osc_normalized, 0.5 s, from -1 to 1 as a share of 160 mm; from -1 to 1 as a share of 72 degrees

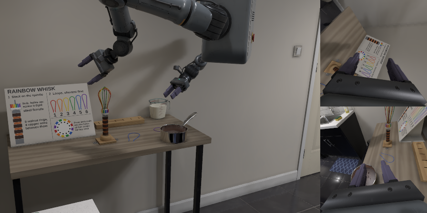R 326 -233 221, 38 76 -53, 89 -46 -1, 43. L 579 181 384, 82 8 -57, 58 -15 80, 80. Base. Camera -174 1382 617, 31 -91 -26, -94 -33 2

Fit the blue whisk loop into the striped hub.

[0.300, 0.132, -0.301, -0.199, 0.245, -0.492, 0.09, 0.001, 0.002, 0.000, 0.000, 0.000, 0.000, -0.70, 0.000, 0.000, 0.000]
